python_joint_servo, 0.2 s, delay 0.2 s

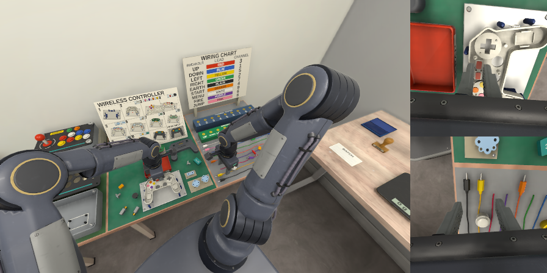R joints 43 11 16 132 -39 34 -79, 284 -345 882, 1 0 -100, 99 -13 1, 51. L joints -28 59 11 88 -35 51 -43, 435 -84 858, 1 -1 -100, -97 25 -1, 13. Torso joints 516. Base. Camera 36 -49 1528, 53 -40 -75, -60 -80 0
right.servo_j([0.755, 0.189, 0.274, 2.302, -0.675, 0.587, -1.376])
right.gripper.move(0.051)
left.servo_j([-0.495, 1.030, 0.200, 1.540, -0.603, 0.884, -0.752])
left.gripper.move(0.013)
torso.move(0.516)
base.move(0.000, 0.000, 0.000)

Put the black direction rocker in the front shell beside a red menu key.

left.servo_j([-0.429, 0.915, 0.167, 1.650, -0.586, 0.856, -0.714])
left.gripper.move(0.037)
